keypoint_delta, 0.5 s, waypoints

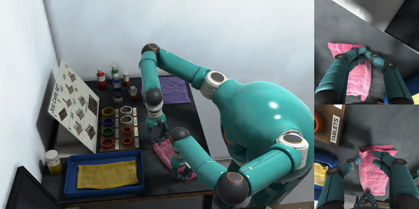R -27 1056 1110, 4 100 2, 86 -4 52, 27, tips 0 -23 146, 12 21 147, -12 22 147. L 75 1087 918, 7 100 5, -86 9 -51, 0, tips 0 5 146, 12 -8 147, -12 -9 146. Base. Camera 1110, -2 61 79, 100 3 0

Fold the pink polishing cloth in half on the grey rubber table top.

R500500500496500498504500502t500499500i500501500m500500500 L500498500478501486523497513t500519499i500485499m500487500
